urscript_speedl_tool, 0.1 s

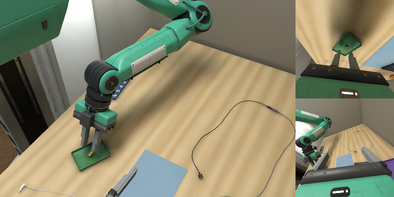R 19 530 255, 46 28 85, 84 17 -51, 110. L -167 695 476, -23 89 -38, 86 1 -51, 27. Camera 744, 0 73 69, 100 0 0

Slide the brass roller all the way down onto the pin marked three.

speedl(in_tool([0.000, 0.000, 0.000, 0.00, 0.00, 0.00]), a=5) # right
rq_move(0) # right
speedl(in_tool([0.005, 0.007, 0.018, 0.02, 0.00, 0.04]), a=5) # left
rq_move(192) # left
